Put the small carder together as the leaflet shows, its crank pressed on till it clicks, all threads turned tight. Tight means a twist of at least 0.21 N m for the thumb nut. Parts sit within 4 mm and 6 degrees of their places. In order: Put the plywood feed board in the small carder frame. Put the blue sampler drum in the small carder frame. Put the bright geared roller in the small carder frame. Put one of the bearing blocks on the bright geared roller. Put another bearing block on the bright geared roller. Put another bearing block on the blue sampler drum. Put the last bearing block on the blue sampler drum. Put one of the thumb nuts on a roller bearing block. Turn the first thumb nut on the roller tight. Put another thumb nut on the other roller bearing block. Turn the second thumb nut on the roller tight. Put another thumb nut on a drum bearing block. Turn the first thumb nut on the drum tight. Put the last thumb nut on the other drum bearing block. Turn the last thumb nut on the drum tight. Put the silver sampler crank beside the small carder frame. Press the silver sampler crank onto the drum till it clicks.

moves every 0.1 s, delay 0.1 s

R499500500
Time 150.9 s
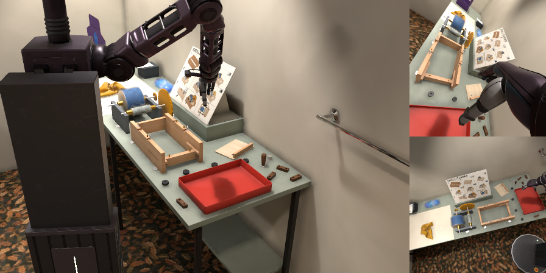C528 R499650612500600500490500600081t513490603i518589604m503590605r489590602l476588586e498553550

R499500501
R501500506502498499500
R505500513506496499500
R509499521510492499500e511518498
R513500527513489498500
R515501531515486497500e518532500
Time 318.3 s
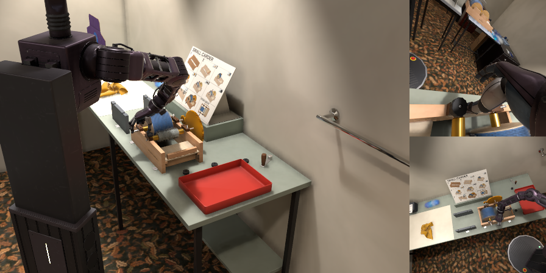C528 R434706653491600501400491499057t504509604i520579605m505579605r492533555l482533550e474622608

R496501477t507485499
R485500482t512491500
R478499490t515499501
R476500502t514505502
R481500513t507509502
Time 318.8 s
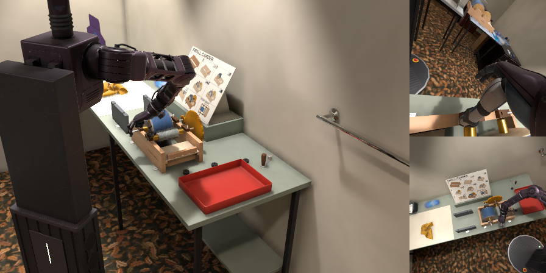C528 R430707648492600500400492499076t518490603i520579605m505579605r492533555l482533550e476620607

R493500519t501510502
R504500520t495509501
R515500514t491506501
R519501505t489499500
R520501494t489493500
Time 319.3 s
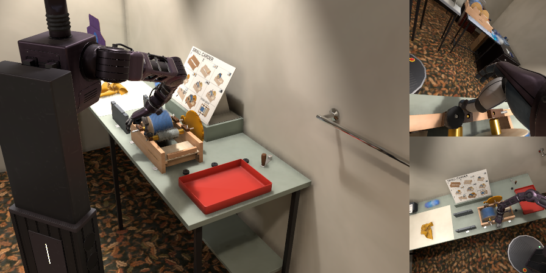C528 R430706654491600500400491499052t521514604i520579605m505579605r492533555l482533550e471623609

R517502486t488485500
R509502481t492478499
R501502480t497471499
R493502484t502467498
R489502491t506466497
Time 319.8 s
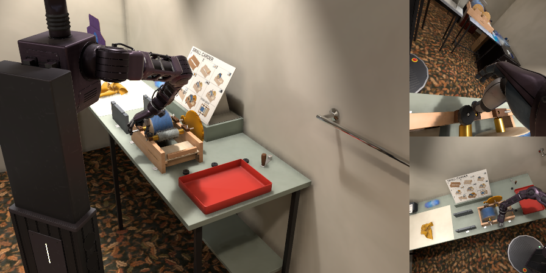C528 R430706648491600500400491498052t502515604i520579605m505579605r492533555l482533550e477620606

R489502502t509467495
R492503512t512471494
R500503518t512476494
R509502518t508482494
R519502512t502486495
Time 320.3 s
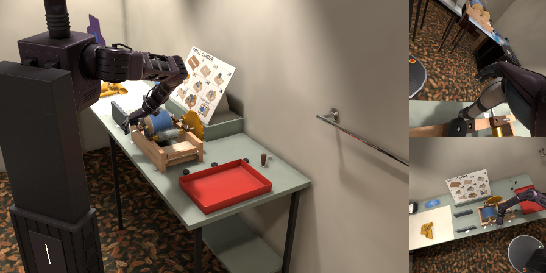C528 R426706653491600500400491499069t521497604i520579605m505579605r492533555l482533550e471622609

R526502505t498488495
R530503495t494487496
R529503488t493481496
R524503489t495475496
Rt496470497
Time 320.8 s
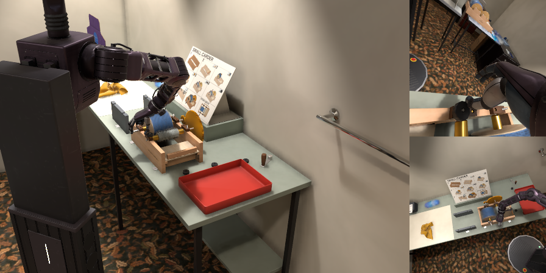C528 R433706652491600500400491499042t514524603i520579605m505579605r492533555l482533550e475622607

Rt500466498
Rt502465498
hold
R510500499t503468499i500496500m500496501
R502495499500500499500t503468499m500496500
R496490500500500500500t503469499
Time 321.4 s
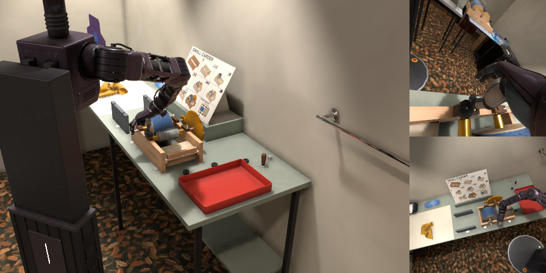C528 R433706651490600500400490498040t513525602i520577605m505577605r492533555l482533550e476622607

R498486500
R501490499t498484499
R504494499t498502502
R506499498500500499500t498507503
R509501498t501507502
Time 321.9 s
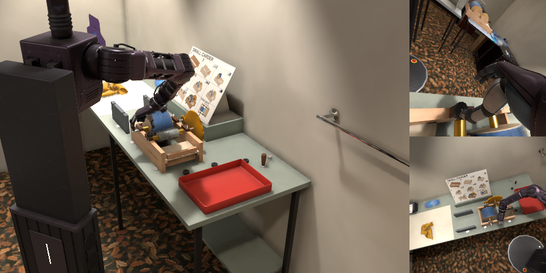C528 R434702651490600500400490499064t513498603i520575605m505575605r492533555l482533550e478618606

R509502498t501504501
R506501499t499502500
hold
hold
hold
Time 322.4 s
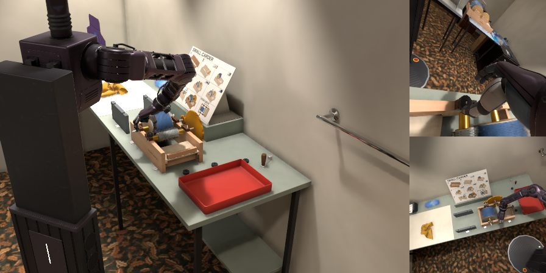C528 R437702651491600500400491499058t513504604i520575605m505575605r492533555l482533550e478619606

hold
hold
R500500499
R501500499
hold
hold
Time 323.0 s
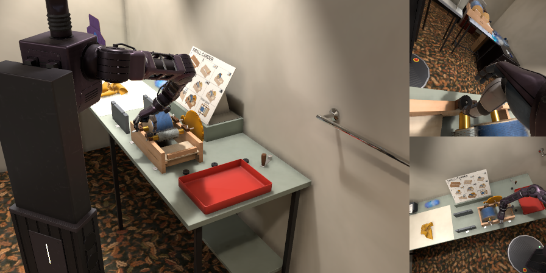C528 R437702651491600500400491499058t512504604i520575605m505575605r492533555l482533550e479619606

hold
Rt500496500i500504500m500504500
hold
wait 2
R499501500
R499505500
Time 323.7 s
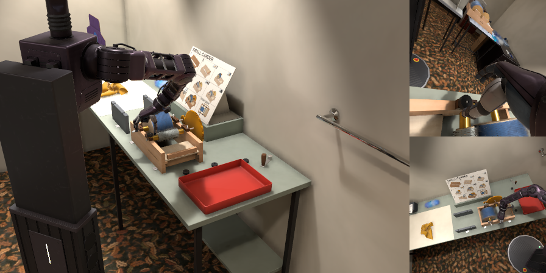C528 R438703651491600500400491499066t512500604i520579605m505578605r492533555l482533550e479619606

R499509499
R499511499
R499509499
R499505500
hold
